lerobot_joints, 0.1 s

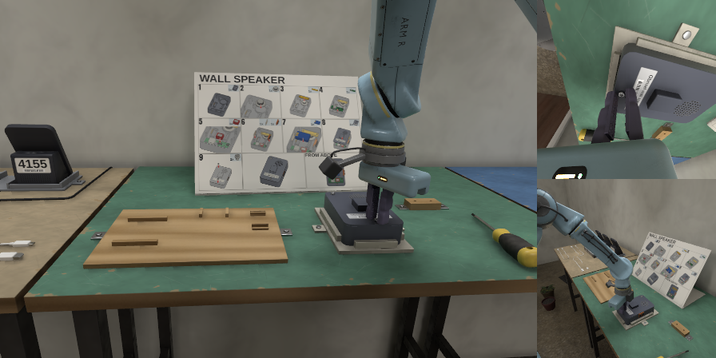R joints -13 36 -34 112 17 47 27, 516 -96 861, 0 -1 -100, 98 20 -1, 13. Torso joints 459. Base. Camera 79 264 1091, 89 -34 -31, -35 -94 3
{"j1.pos": -13.0, "j2.pos": 36.1, "j3.pos": -33.5, "j4.pos": 112.5, "j5.pos": 17.4, "j6.pos": 46.7, "j7.pos": 27.4, "grip.pos": 18, "t1.pos": 458.6, "forward.pos": 0.0, "left.pos": 0.0, "turn_left.pos": 0.0}

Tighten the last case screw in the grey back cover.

{"j1.pos": -7.2, "j2.pos": 34.0, "j3.pos": -24.9, "j4.pos": 113.1, "j5.pos": 10.8, "j6.pos": 43.5, "j7.pos": 7.0, "grip.pos": 18, "t1.pos": 458.6, "forward.pos": -0.2, "left.pos": 0.1, "turn_left.pos": 0.0}
